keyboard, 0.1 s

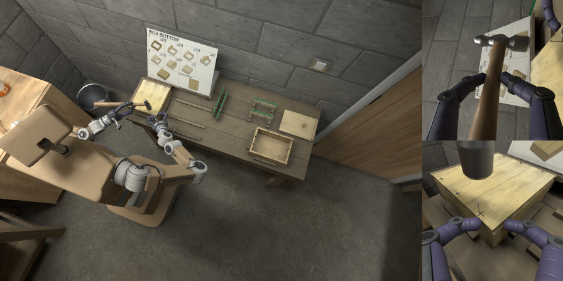R -348 1319 607, -37 42 83, 91 0 41, 28, tips 0 -22 130, 0 22 130. L -455 1206 611, 85 -16 51, 17 99 4, 15, tips 0 17 145, 0 -15 146. Base. Camera 1385, -1 95 31, 100 1 0

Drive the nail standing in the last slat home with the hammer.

L> a1 r7 w2 l1 x15
